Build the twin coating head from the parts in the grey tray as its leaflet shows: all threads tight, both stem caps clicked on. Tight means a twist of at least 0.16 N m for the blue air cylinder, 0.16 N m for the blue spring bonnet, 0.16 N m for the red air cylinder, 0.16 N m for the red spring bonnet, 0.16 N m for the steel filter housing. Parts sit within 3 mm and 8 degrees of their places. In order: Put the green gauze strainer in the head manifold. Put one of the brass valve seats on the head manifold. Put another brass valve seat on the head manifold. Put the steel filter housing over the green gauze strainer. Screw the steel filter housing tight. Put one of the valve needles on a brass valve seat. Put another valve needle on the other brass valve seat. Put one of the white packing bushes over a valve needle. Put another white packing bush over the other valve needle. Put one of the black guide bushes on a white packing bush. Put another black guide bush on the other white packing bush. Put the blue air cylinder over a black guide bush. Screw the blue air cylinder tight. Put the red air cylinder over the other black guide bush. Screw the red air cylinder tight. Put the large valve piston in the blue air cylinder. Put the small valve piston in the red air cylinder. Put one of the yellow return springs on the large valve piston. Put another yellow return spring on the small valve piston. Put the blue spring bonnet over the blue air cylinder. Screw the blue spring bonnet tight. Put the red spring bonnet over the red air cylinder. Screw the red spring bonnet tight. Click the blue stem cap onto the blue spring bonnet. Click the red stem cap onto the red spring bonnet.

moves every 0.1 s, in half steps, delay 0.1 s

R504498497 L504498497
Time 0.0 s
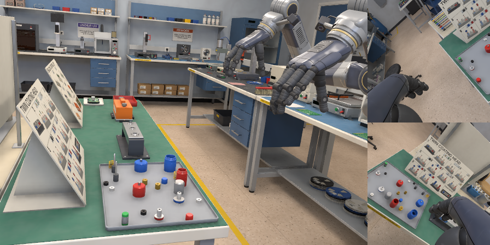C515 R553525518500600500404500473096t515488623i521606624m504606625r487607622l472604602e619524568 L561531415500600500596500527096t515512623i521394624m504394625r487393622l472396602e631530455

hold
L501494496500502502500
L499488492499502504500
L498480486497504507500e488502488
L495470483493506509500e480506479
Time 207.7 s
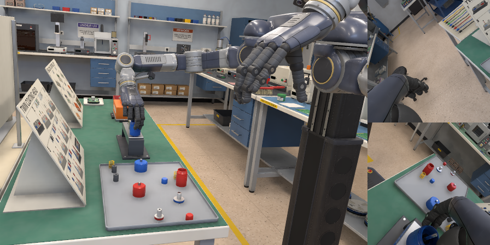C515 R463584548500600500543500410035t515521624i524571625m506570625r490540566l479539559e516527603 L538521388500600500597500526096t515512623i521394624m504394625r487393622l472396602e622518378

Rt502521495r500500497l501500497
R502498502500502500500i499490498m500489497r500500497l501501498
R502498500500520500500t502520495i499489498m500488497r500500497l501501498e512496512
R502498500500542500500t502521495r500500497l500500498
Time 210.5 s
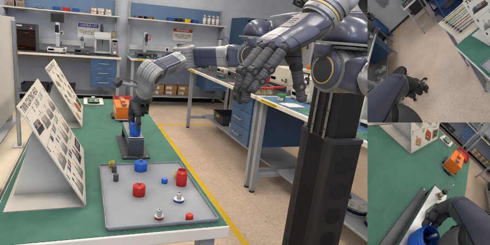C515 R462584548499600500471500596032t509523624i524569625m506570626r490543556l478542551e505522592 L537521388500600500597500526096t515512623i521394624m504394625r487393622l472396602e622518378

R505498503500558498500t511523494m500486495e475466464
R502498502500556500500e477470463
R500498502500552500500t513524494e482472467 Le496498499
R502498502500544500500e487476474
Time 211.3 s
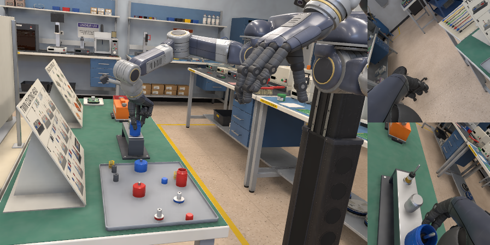C515 R464584548500600501535499594029t508525623i525569625m506567625r490543556l478542551e498510580 L538521388500600500597500526096t515512623i521394624m504394625r487393622l472396602e622518378

hold
R500500502500500500500t518523494i497487497
hold
hold
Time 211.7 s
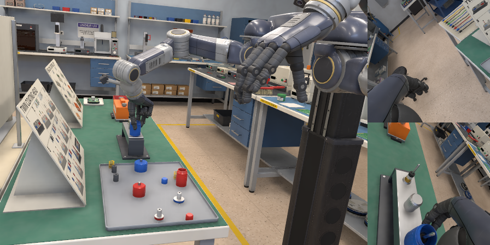C515 R464584548501600501535499594029t510525624i524570625m506566624r490543556l478542551e498509579 L538521388500600500597500526096t515512623i521394624m504394625r487393622l472396602e622518378

Rt517523493i497485496m499492497
hold
Rm500494498
Rt513521493i498486496m500495498
Rt507510498i499493499m500498500
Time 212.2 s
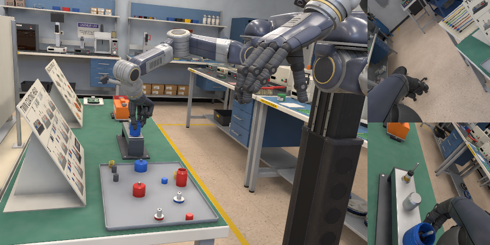C515 R465584547502600500535499594028t512525624i523571625m506565624r490543556l478542551e498509579 L538521388500600500597500526096t515512623i521394624m504394625r487393622l472396602e622518378

Rt500499500i501500500m499500500
Rt500498500i500502500m500501500
Rt501497500i500503500m500503500
Rt502497500i500504500m500504500
Rt503493500i500507500m500509500r500498502l500499502
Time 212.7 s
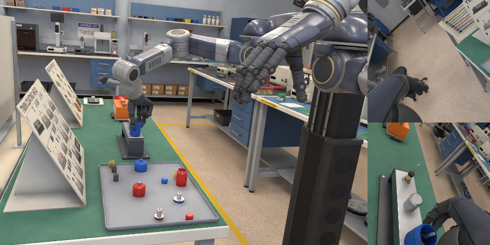C515 R464584548501600501535499594035t511521624i523574625m505568625r490543556l478542551e497509579 L538521388500600500597500526096t515512623i521394624m504394625r487393622l472396602e622518378

Rt504493500i500503500m501510500r500499504l501498503
Rt503496501r500497504l501498505
Ri501499500m501503501r500499506l500499503
Rt500501500r500500504
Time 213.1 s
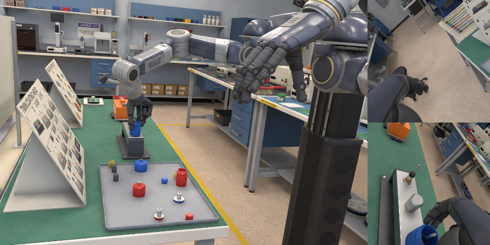C515 R463584548501600500535499594048t515515624i523578625m506578625r490540560l479539555e498509579 L538521388500600500597500526096t515512623i521394624m504394625r487393622l472396602e622518378

Rr500500504l500500502
hold
Rr500500502
Rl501500502
Rr500500501
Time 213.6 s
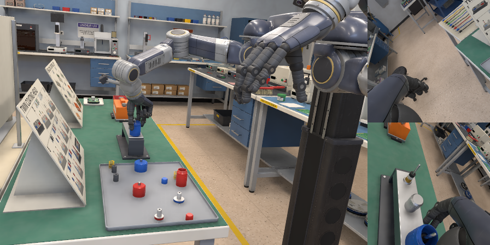C515 R464584548501600500535499594047t515516624i524577625m506578626r490540565l478539558e498509579 L538521388500600500597500526096t515512623i521394624m504394625r487393622l472396602e622518378

R500490502e499486496
R498476502500502502500l500500501e501468496
R496460503500500502500e502446489
R500446502500496500500i500499500m500499500e506430487
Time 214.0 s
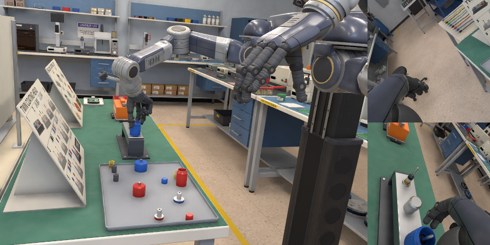C515 R463581548500600500536500593047t515516624i524577625m506578626r490540566l479539559e498506579 L538521388500600500597500526096t515512623i521394624m504394625r487393622l472396602e622518378

R507446495500490500500t500503500i500498500m500498500e508436486
R515458483500484500500t501511499i499494499m500494499r500500498l500500498e507460491
R525474469500476500500t500505500i500497500m500497500r500500499l501500500e505474491
R533486456500468500500t500498500i500501500m500501500r500500501
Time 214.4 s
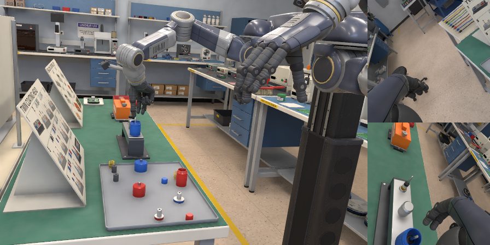C515 R465571545500600500526500596037t515522624i523573625m506574625r490540565l479539559e499493577 L538521388500600500597500526096t515512623i521394624m504394625r487393622l472396602e622518378

R540496447500464500500m500502500r500500501l500500501
R540502447500464500500
R538506449498464500500
R537508453498462498500e494494475
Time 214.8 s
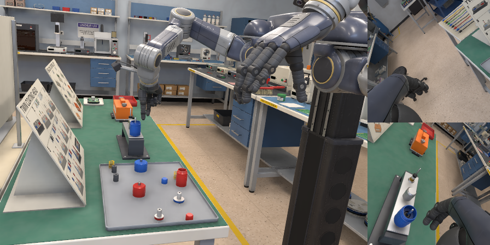C515 R473570534499600501500499600043t515518624i524576625m506576625r490540566l479539560e499491573 L538521388500600500597500526096t515512623i521394624m504394625r487393622l472396602e622518378

R535508455500462498500
R533508456500464500500
R535510457500464500500
R533512458500464500500
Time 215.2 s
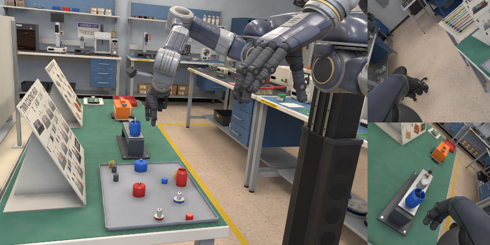C515 R480572524500600500472500596043t515518624i524576625m506576625r490540566l479539560e497490567 L538521388500600500597500526096t515512623i521394624m504394625r487393622l472396602e622518378

R533512458500464500500
R533512458500464500500e492502465
R531514458498464500500e494502465
R531514458498464500500e494504466
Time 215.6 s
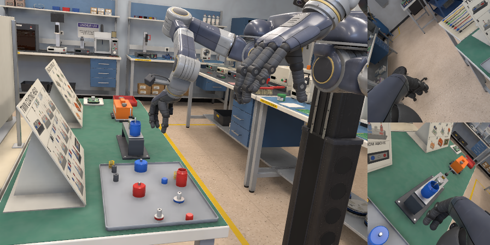C515 R487575514500600501447499585043t515518624i524576625m506576625r490540566l479539560e495491560 L538521388500600500597500526096t515512623i521394624m504394625r487393622l472396602e622518378

R533516458500464500500e494508463
R533516458500462500500e495510460
R533518458500462500500e495512460
R533520458500464500500e495512460
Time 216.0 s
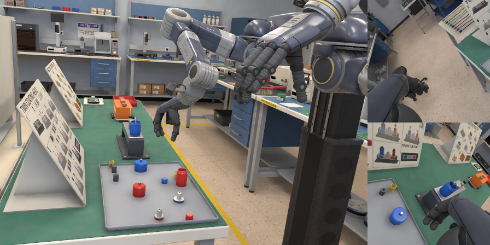C515 R494579504500600500425499566043t515518624i524576625m506576625r490540566l479539560e494493551 L538521388500600500597500526096t515512623i521394624m504394625r487393622l472396602e622518378

R535522455498464498500e498516456
R537524453500464498500e500518451
R537530453500464500500e500520451
R537536453498464500500e502524451
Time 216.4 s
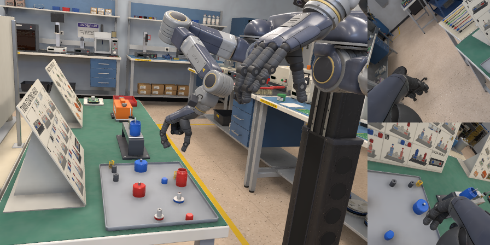C515 R501584493500600501410500543043t515518624i524576625m506576625r490540566l479539560e493496542 L538521388500600500597500526096t515512623i521394624m504394625r487393622l472396602e622518378

R530534462498472500500
R520526474500482500500
R512516488500490500500
R506506497
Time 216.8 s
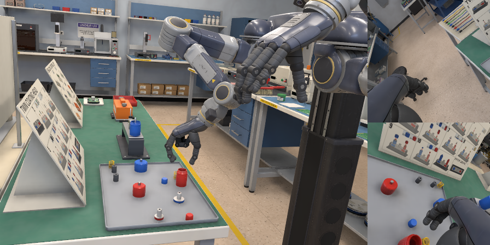C515 R507591486500600501403500526043t515518624i524576625m506576625r490540566l479539560e494501532 L538521387500600500597500526096t515512623i521394624m504394625r487393622l472396602e622518378

hold
hold
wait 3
R501498504
hold
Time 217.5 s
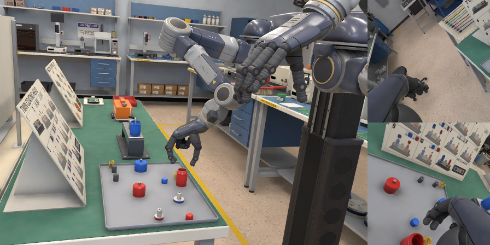C515 R507592485500600500403500525043t515518624i524576625m506576625r490540566l479539560e494502531 L538521388500600500597500526096t515512623i521394624m504394625r487393622l472396602e622518378

hold
R502500502
R502510502
R502520502
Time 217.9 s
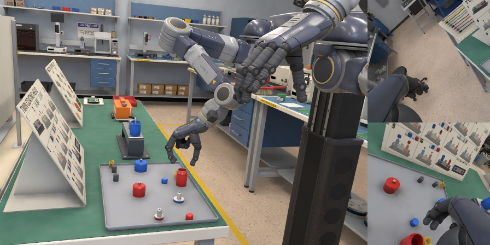C515 R507592485500600500403500525043t515518624i524576625m506576625r490540566l479539560e494502532 L538521388500600500597500526096t515512623i521394624m504394625r487393622l472396602e622518378

R502532502
R502540502
R502534502
R502524502
